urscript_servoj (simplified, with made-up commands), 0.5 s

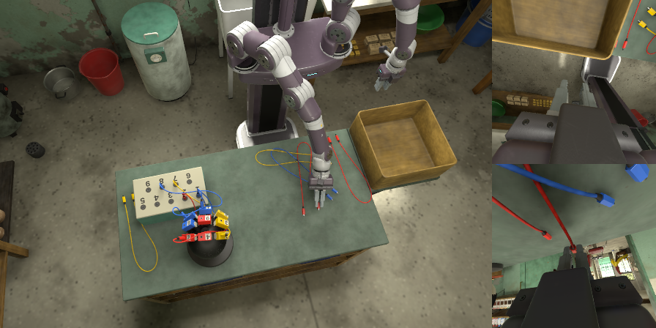R joints -31 70 43 36 -100 28 -44, 604 22 65, 69 -12 -71, 21 98 4, 11. L joints 52 -11 59 111 2 23 -54, 210 374 250, 0 -2 -100, -1 -100 2, 26. Torso joints 852. Base. Camera 974 -369 1446, -40 9 -91, 20 98 1
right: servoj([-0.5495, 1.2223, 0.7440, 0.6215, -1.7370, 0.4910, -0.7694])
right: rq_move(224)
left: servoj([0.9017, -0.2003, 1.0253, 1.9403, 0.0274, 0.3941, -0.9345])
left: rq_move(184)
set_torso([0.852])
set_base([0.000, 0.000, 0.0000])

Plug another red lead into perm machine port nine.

right: servoj([-0.7320, 1.1632, 0.4752, 0.7656, -1.1849, 0.5093, -0.8495])
right: rq_move(255)
left: servoj([0.9003, -0.2023, 1.0255, 1.9424, 0.0275, 0.3931, -0.9332])
set_base([0.000, 0.000, 0.0004])
